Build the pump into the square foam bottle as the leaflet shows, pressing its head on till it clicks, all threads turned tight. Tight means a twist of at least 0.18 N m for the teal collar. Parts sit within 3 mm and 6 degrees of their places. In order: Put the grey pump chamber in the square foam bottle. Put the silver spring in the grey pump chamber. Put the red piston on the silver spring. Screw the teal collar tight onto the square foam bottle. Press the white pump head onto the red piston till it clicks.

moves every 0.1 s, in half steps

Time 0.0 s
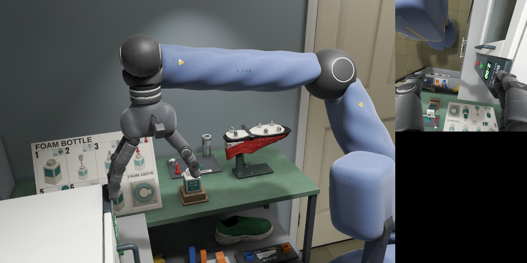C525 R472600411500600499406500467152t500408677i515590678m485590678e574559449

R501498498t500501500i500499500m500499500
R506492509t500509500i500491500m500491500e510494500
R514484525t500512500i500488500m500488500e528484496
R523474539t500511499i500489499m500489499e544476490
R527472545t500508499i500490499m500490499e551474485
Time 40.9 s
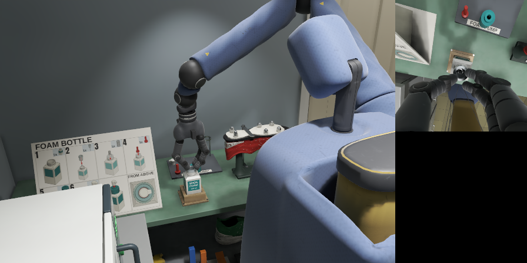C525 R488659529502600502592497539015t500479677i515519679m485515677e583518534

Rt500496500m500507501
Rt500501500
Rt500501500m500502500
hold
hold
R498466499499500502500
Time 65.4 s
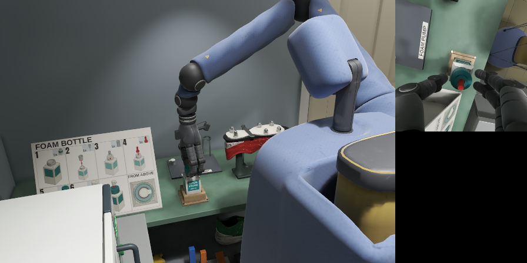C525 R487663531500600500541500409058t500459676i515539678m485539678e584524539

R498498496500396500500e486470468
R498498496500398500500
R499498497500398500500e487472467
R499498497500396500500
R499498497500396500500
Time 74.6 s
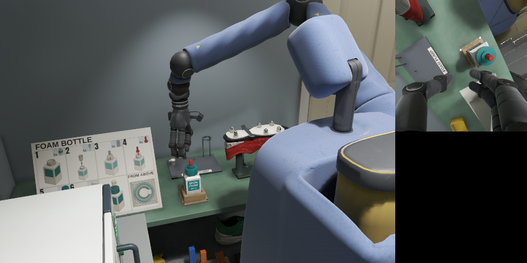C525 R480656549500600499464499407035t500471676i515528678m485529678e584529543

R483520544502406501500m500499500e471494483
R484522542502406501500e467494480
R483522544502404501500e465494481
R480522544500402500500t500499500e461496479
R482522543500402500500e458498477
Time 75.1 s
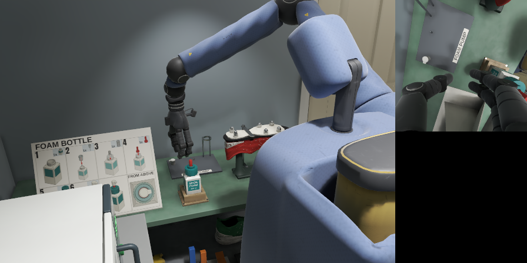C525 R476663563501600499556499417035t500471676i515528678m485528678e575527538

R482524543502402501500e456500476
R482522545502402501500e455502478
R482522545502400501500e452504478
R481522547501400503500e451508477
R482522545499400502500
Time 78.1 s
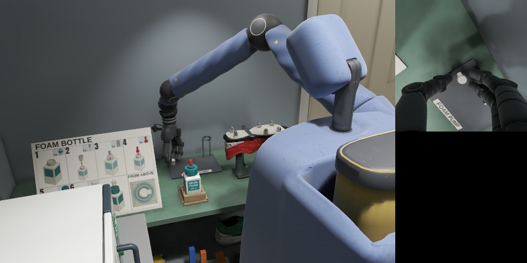C525 R465688592500600500541500591035t500470676i515528678m485528678e554547541

hold
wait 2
Rt500505500i500495500m500496500
hold
Ri500495500m500496500
Rt500505500i500495500m500496500
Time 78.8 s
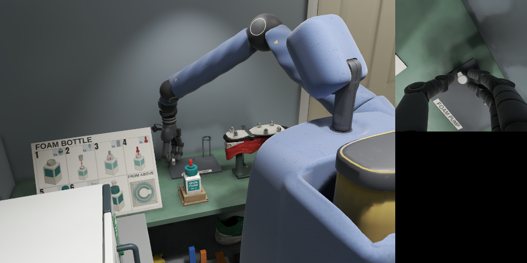C525 R465688592500600500541500591027t500474676i515524678m485525678e554547540

Ri500495500m500496500
Rt500504500i500495500m500496500
Rt500504500i500494500m500496500
Rt500504500i500494500m500496500
Rt500504500i500494500m500496500
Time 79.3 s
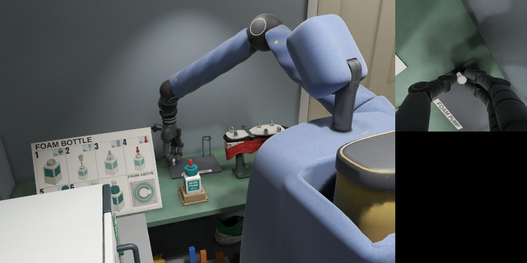C525 R465688592500600500541500591015t500480676i515517679m485519678e554547540

Rt500499500i500500499m500496500
Ri500500499m500496500
Rm500495500
Rm500499500
Rt500510497i500492498m500495498
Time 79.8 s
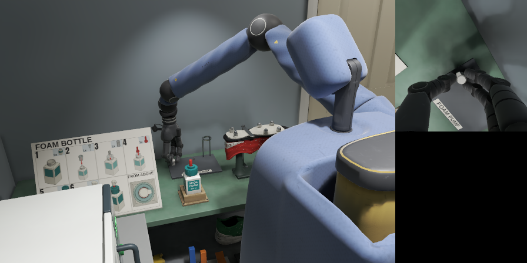C525 R465688592500600500541500591014t500479677i515516678m485514678e554547540

Rt500517493i500488495m500491495
Rt500514494i500490496m500491496
Rt500515494i500488495m500490496
Rt500516493i500485494m500489496
hold
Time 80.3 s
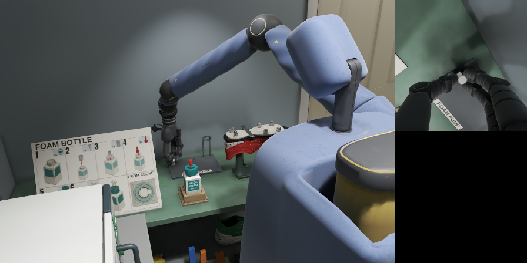C525 R465688592500600500541500591008t500483675i515515678m485512677e554547540

hold
R500464496500502500500e508496502
R503430490500510500500e518478497
R512416472500540500500t500517493i500483493m500488495
R519424449500572500500
R524440437500590500500t500520491i500481492m500486494
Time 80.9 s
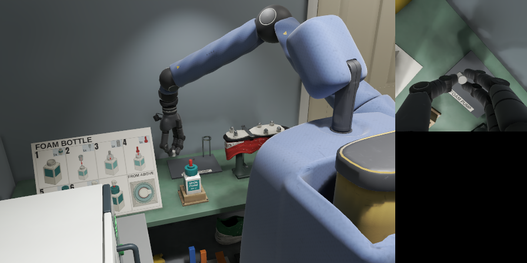C525 R467675588500600500558500582008t500483675i515515678m485512677e562540541

R526454434498596499500t500523489i500478490m500483492
R524464433498596499500
R523466434498596499500m500485493
R523464434498596499500e537504520
R524464433499594497500
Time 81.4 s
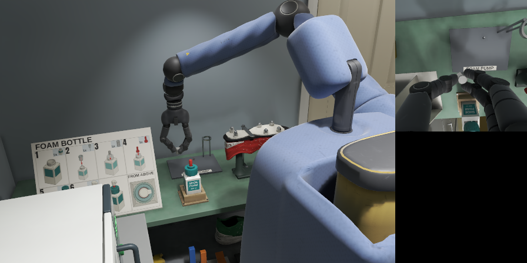C525 R474663570499600501600501501007t500483675i515515678m485511676e577538547

R522464432499594497500
R521466433497594498500
R522466436495592497500
R524464437495590497500e521508512
R522466436496590495500e519506511
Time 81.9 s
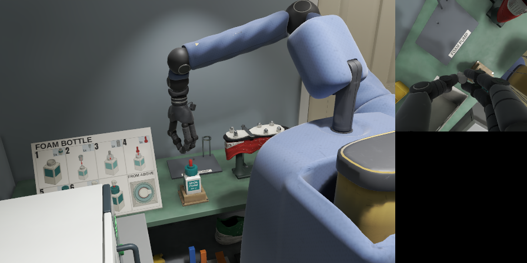C525 R480653553500600499567499426007t500483675i515515678m485511676e586539551

R522466436496590495500e518510513
R520468435496590495500e519514516
R521468438495588497500e520514514
R520466440495586497500e521512512
R518480446498576496500e515510509
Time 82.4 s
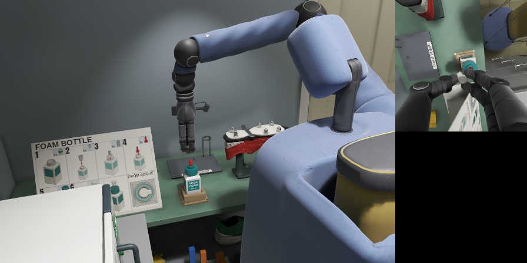C525 R485646539500600496501496400007t500483675i515515678m485511676e592540554

R512510461498556496500e507504504
R507528476497534498500e502500501
R502520489e502500501
hold
R499498497500500500500
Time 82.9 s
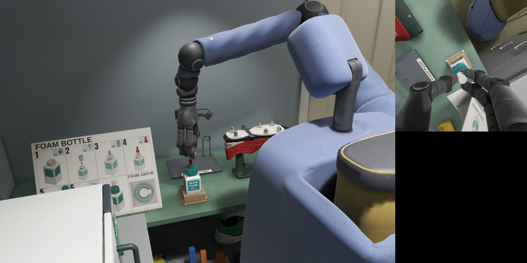C525 R488648532500600494465494406007t500483675i515515678m485511676e593540554

R499498497
hold
Ri500477489
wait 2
R497508498t500518492i500481491m500489496e497498498
R495518497t500515494i500483493m500492497e493496496
R495520497e492494493
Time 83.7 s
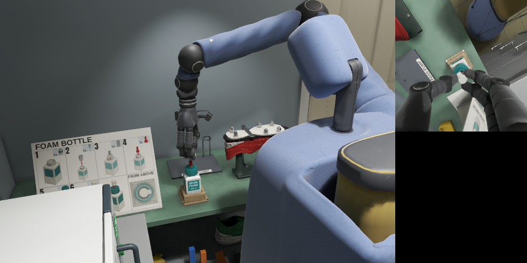C525 R488649532500600494465494406007t500483675i515515678m485511677e593539553

R498518496m500491496e494494494
R499520497t500517493i500482492m500490496e496502500
R499524497t500519492i500480491m500488495
R499526497500502500500t500522490i500478490m500486494
R499530497t500524489i500480492m500484493
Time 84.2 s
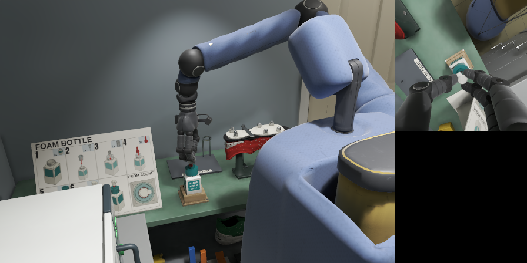C525 R487653532499600494465494407007t500483676i515514677m485511676e592539553

Rt500524488
R499522497
hold
hold
hold
